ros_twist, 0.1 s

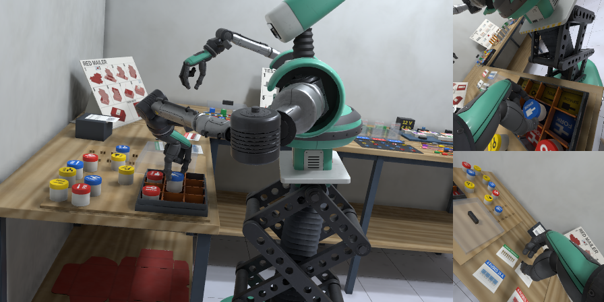R 417 -341 1044, 1 0 -100, 91 41 1, 16, tips 15 31 124, 24 62 125, 6 62 125, -10 40 66, -22 39 59. L 355 193 885, 1 -1 -100, 47 88 0, 26, tips 15 -18 124, 15 -73 125, 6 -45 63, -10 -43 56, -22 -42 51. Camera 169 1317 1298, 5 -96 -28, -99 -9 13

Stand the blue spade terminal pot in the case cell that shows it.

right_twist: {linear: {x: 0.000, y: 0.000, z: 0.000}, angular: {x: 0.00, y: 0.00, z: 0.00}}
right_gripper: {position: 0.016}
right_thumb: {thumb_x: 0.000, thumb_y: 0.000, thumb_z: 0.000}
right_index: {index_x: 0.000, index_y: 0.000, index_z: 0.000}
right_middle: {middle_x: 0.000, middle_y: 0.000, middle_z: 0.000}
right_ring: {ring_x: 0.000, ring_y: 0.000, ring_z: 0.000}
right_little: {little_x: 0.000, little_y: 0.000, little_z: 0.000}
left_twist: {linear: {x: 0.000, y: 0.000, z: -0.058}, angular: {x: 0.00, y: 0.00, z: 0.00}}
left_gripper: {position: 0.011}
left_thumb: {thumb_x: 0.000, thumb_y: 0.000, thumb_z: 0.000}
left_index: {index_x: 0.000, index_y: 0.000, index_z: 0.000}
left_middle: {middle_x: 0.000, middle_y: 0.000, middle_z: 0.000}
left_ring: {ring_x: 0.000, ring_y: 0.000, ring_z: 0.000}
left_little: {little_x: 0.000, little_y: 0.000, little_z: 0.000}
